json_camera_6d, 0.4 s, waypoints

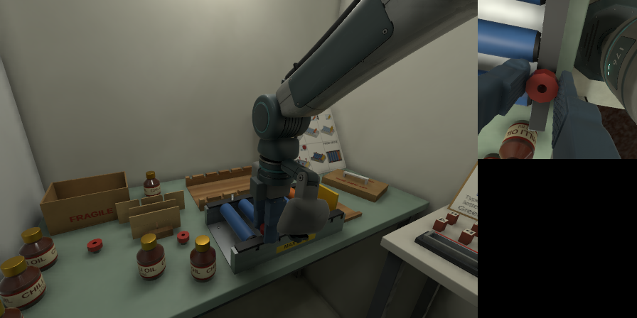R 65 160 448, -2 94 35, 36 34 -87, 29. Base. Camera 377, 3 -94 -34
{"arm": {"position": [0.065, 0.160, 0.448], "rotation": [0.933, -0.109, 0.342, 0.358, 0.336, -0.871], "gripper": 0.029}, "base": [0.000, 0.000, 0.000]}

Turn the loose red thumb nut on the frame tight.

{"arm": {"position": [0.051, 0.159, 0.450], "rotation": [0.823, 0.222, -0.523, -0.568, 0.276, -0.776], "gripper": 0.018}, "base": [0.000, 0.000, 0.000]}
